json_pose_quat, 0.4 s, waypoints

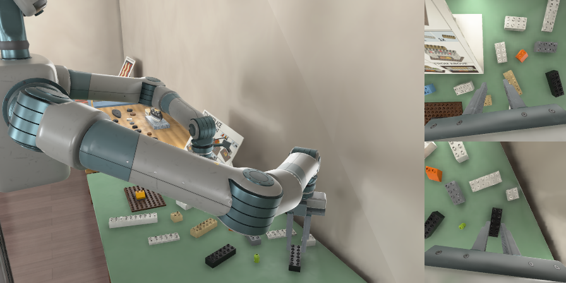R 657 -372 52, 0 0 -100, 72 -70 0, 29. L 535 -44 74, -1 0 -100, -3 -100 0, 48. Base. Camera 19 -996 675, 47 81 -34, 86 -50 0
{"right": {"position": [0.657, -0.372, 0.052], "rotation": [0.001, -0.921, -0.388, 0.002], "gripper": 0.029}, "left": {"position": [0.535, -0.044, 0.074], "rotation": [0.002, -1.000, 0.016, 0.003], "gripper": 0.048}, "base": [0.000, 0.000, 0.000]}

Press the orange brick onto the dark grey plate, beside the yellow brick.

{"right": {"position": [0.657, -0.373, 0.052]}, "left": {"position": [0.578, -0.117, 0.075], "rotation": [0.000, -0.972, -0.235, 0.000]}}
